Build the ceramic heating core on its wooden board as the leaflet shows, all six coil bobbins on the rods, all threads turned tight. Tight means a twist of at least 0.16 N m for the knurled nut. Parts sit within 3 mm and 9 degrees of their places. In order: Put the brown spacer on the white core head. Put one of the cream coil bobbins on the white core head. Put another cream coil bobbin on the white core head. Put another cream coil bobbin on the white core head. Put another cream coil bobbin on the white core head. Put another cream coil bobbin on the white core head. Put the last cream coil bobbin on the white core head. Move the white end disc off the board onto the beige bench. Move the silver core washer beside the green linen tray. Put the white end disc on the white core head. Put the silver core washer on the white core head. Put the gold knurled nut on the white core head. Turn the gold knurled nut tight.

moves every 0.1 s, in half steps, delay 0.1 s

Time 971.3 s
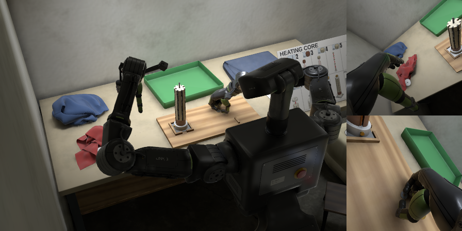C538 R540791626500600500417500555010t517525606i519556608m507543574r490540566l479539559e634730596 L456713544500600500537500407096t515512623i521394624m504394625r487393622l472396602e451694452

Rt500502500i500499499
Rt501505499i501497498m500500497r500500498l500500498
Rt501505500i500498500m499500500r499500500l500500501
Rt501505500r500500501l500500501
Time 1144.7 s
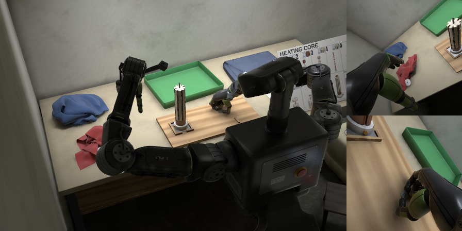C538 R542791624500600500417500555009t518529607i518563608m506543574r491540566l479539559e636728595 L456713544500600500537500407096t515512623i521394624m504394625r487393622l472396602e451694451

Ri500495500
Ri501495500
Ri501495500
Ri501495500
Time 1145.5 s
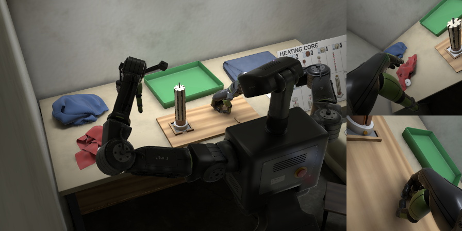C538 R542791624500600500417500555007t517526607i519553608m506543574r491540566l479539559e636728595 L456713544500600500537500407096t515512623i521394624m504394625r487393622l472396602e451694451

Rm500500501
Rt501504501m500500501r500500501l500500501
Rt500505500
Rt500505500
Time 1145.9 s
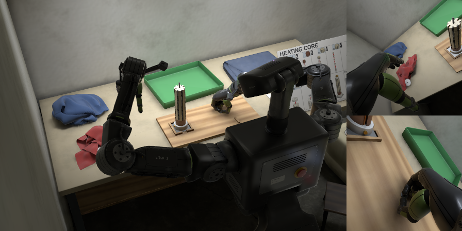C538 R542791624500600500417500555000t517532607i519552608m506543574r490540566l479539560e636728595 L456713544500600500537500407096t515512623i521394624m504394625r487393622l472396602e451694451

Rt500505500
Rt500505500
Rt500505500
Rt500505500
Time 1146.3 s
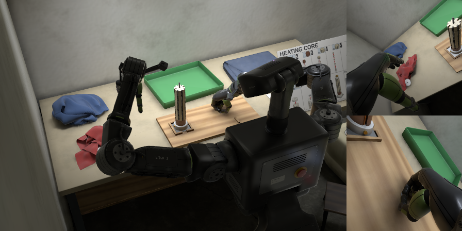C538 R542791624500600500417500555000t517537607i519552608m506543574r490540566l478539560e636728595 L456713544500600500537500407096t515512623i521394624m504394625r487393622l472396602e451694451

Rt500500499i500499499
Rt501502498i501496498m500500498r500500499l500500499
Ri501496498m500500497r500500497l501500497
R503490500t500501499i500499499r500500498l501500498
R503478500t500494502i499508500m499500500
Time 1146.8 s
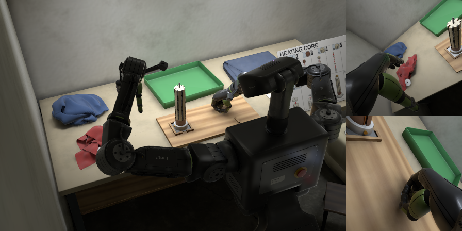C538 R542791624500600500417500555000t517539606i519551608m506543573r490540565l479539559e636728595 L456713544500600500537500407096t515512623i521394624m504394625r487393622l472396602e451694451

R503468500t500488501i498516500m500500502r500500502l500500502
R502464497t499486501i498517500
R503462500i498512500
R503464500t500494501i499506500m500500501
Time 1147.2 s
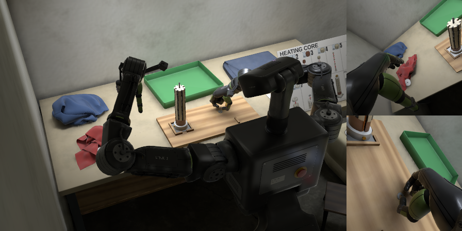C538 R542786624500600500417500555009t517529607i518564608m506543573r490540566l479539559e636726595 L456713544500600500537500407096t515512623i521394624m504394625r487393622l472396602e451694451

R503474500t500498499
R501486498t500499499
hold
hold
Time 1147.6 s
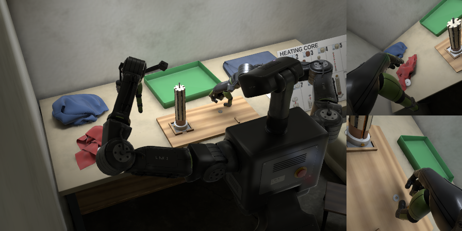C538 R542780624500600500417500555018t517524607i517570608m506543574r490540566l479539560e636724595 L456713543500600500537500407096t515512623i521394624m504394625r487393622l472396602e451694451

hold
R503516500
R503532500
R503540500
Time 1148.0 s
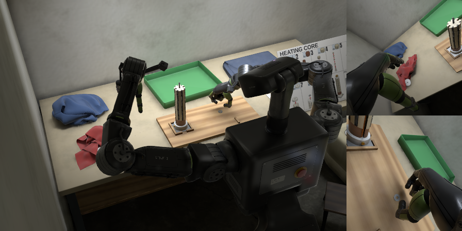C538 R542784624500600500417500555018t517524606i517570608m506543574r490540566l479539560e636726595 L456713543500600500537500407096t515512623i521394624m504394625r487393622l472396602e451694451

R503538500e496514502
R503530500
R501518498
R501508498
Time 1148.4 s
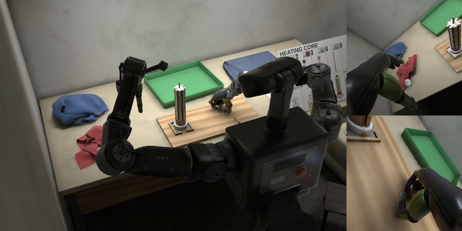C538 R542790624500600500417500555018t517524606i517570608m506543574r490540566l479539560e636728595 L456713544500600500537500407096t515512623i521394624m504394625r487393622l472396602e451694451

hold
hold
Rt501505500i501495500
hold
Ri501495500
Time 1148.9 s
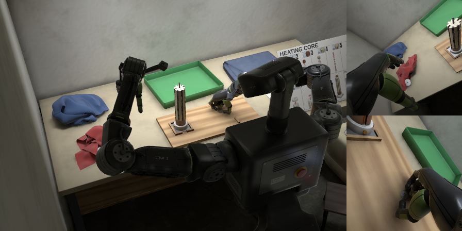C538 R542791624500600500417500555013t517527607i518567608m506543574r490540566l479539560e636728595 L456713544500600500537500407096t515512623i521394624m504394625r487393622l472396602e451694451

Ri500495500
Rt500501500i500495500
Rt500501500i500495500
Rt500503500i501495500
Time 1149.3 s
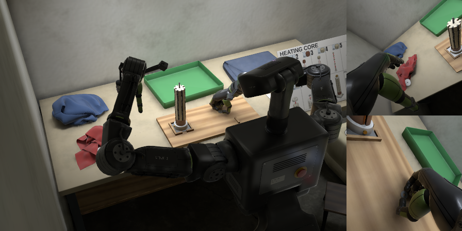C538 R542791624500600500417500555008t518530607i518561608m506543574r490540566l479539560e636728595 L456713544500600500537500407096t515512623i521394624m504394625r487393622l472396602e451694451

Rt500504500i501495500
Rt500504500i501495500
Rt500504500i500495500
Rt500503500i500495500
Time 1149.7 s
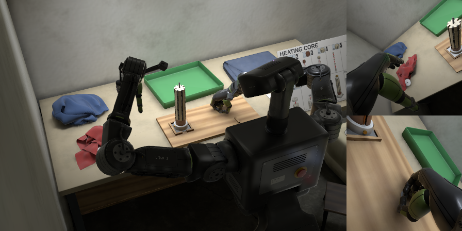C538 R542791624500600500417500555000t518534607i519555608m506543574r490540566l479539560e636728595 L456713544500600500537500407096t515512623i521394624m504394625r487393622l472396602e451694451

Rt500503500i500495500
Rt500503500
Rt500501499i500498499m500500499
Rt500503497i501496497m500500497r500500497l500500498
Rt500503498l501500497
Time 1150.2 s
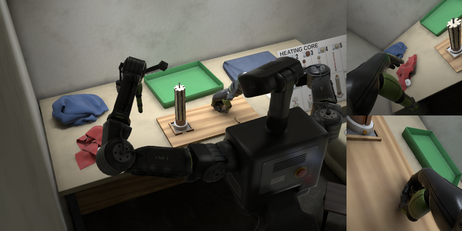C538 R542791624500600500417500555000t518537606i519551608m506543574r490540566l479539560e636728595 L456713544500600500537500407096t515512623i521394624m504394625r487393622l472396602e451694451

Rm500500497
Rt500501500i500499500m500500497r500500497l501500497
Rm500500497
R503496500
